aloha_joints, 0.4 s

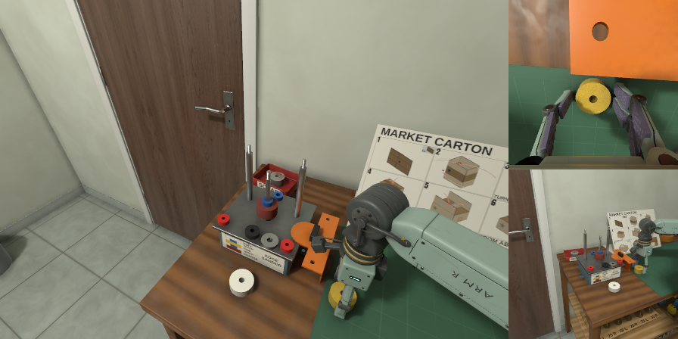R joints 76 98 -82 135 -79 90 -28, 558 -44 29, -1 0 -100, 100 -4 -1, 68. Torso joints 617. Base. Head 22 35. Camera 238 32 543, 76 30 -58, 37 -93 0
[1.324, 1.704, -1.437, 2.355, -1.379, 1.575, -0.493, 0.56, 0.617, 0.000, 0.000, 0.000, 0.379, 0.618]

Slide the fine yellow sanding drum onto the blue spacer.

[1.328, 1.694, -1.456, 2.366, -1.405, 1.560, -0.488, 0.37, 0.617, 0.000, 0.000, 0.000, 0.377, 0.618]
